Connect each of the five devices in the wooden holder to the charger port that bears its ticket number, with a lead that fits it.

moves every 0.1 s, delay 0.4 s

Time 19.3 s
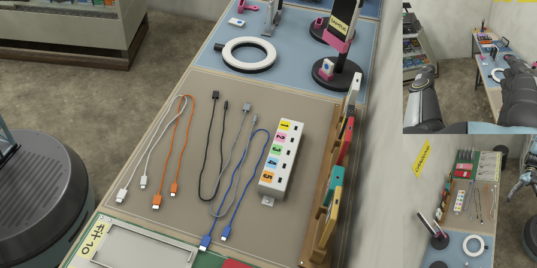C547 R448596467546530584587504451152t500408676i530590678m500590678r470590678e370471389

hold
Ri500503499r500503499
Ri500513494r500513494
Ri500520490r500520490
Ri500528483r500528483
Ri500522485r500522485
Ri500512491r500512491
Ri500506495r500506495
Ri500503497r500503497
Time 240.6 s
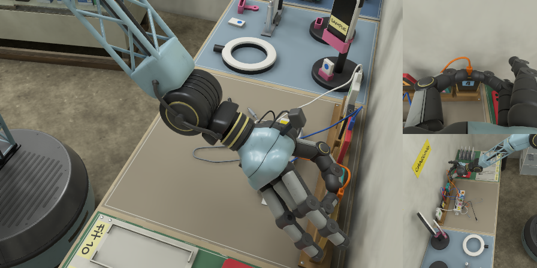C547 R552635341583541463460498408005t500484660i530593677m500512662r470593676e416533410

R500504500t500517488m500475482
R500505500t500519487m500472480
R500505500t500521485m500469476
R500506500t500523483m500466473
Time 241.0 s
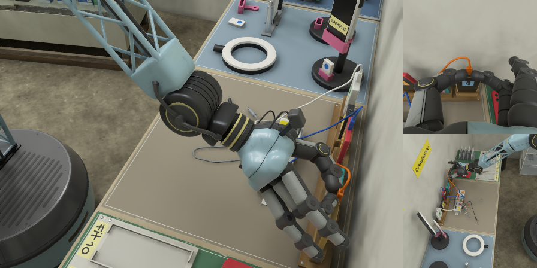C547 R552636341583540463460497408005t500484660i530594677m500512662r470594676e416533410

R500507500t500524482m500465472
R500507500
R500506500
R499506500e503502503
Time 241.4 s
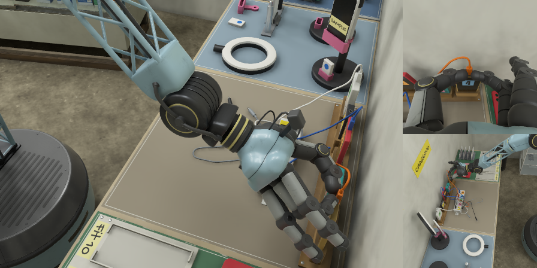C547 R552636341584540463460497408005t500484660i530595677m500512662r470595676e417534410

R500507500
R500508500
hold
hold
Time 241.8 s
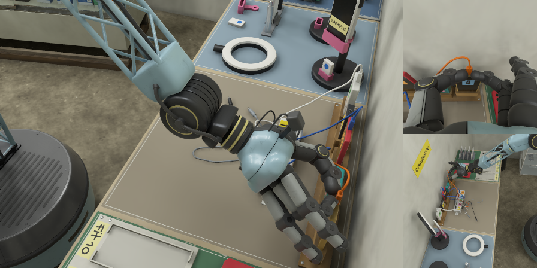C547 R552637341584540463460498408005t500484660i530595677m500512662r470595676e417534410

R500504500t500513492m500480488
R501501501500500500500t500499500m500499500
R501500501m500501500
Rt500499500
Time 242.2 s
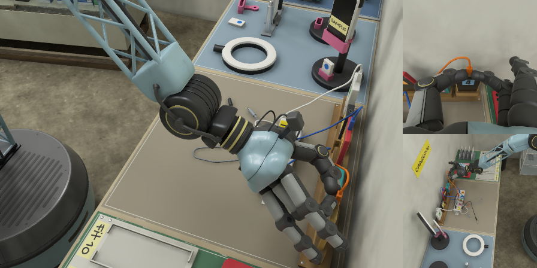C547 R552637341584540463460498408005t500484660i530595677m500512662r470595676e417534410

Rt500498500m500502500
hold
Rt500495500i500502499m500505500r500502499
Rt500497499i500516491m500504499r500515492
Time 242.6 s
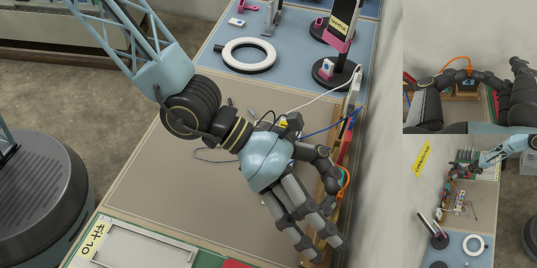C547 R552637341584540463460498408006t500483660i530594677m500513662r470595676e417534410

Rt500499499i500519489r500517491
Rt500501499i500519488m500501499r500520488
Rt500501499i500515489m500500499r500516489
Ri500512491r500511491
R498499501t500499499m500501499r500506494
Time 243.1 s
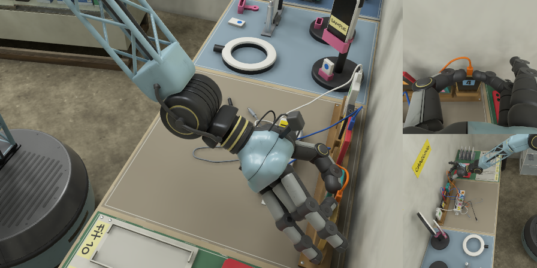C547 R552637342584540463460498408014t500480659i530607670m500517661r470606671e417534410

R496496502i500504497m500501500r500505496
R491492504501500501500i500501499
R485489508502501503500r500505496
R480486512504503506500r500505496
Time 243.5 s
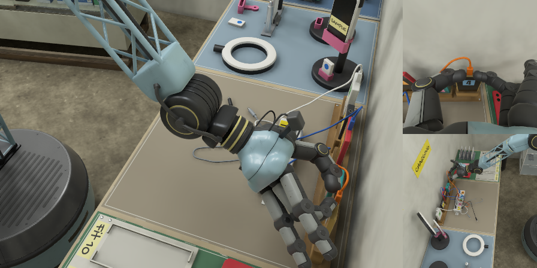C547 R552637342584540463460498408013t500481658i530622659m500517660r470620661e417534411

R476484518507505509500i500502498r500503497
R473485524509506511500i500503497
R471488528510507512500
R471493534511507514500r500503497
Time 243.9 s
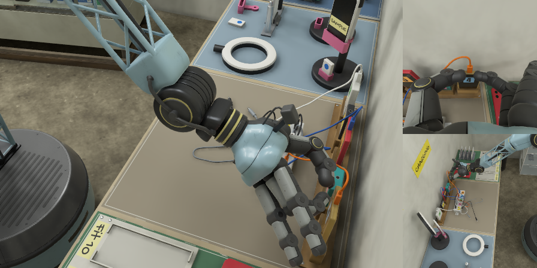C547 R547634344582543462459499409015t500480658i530623659m500518660r470623659e414525413

R471497539511507514500
R472500541510507514500i500504496
R475504544510508514500
R478507546511508515500
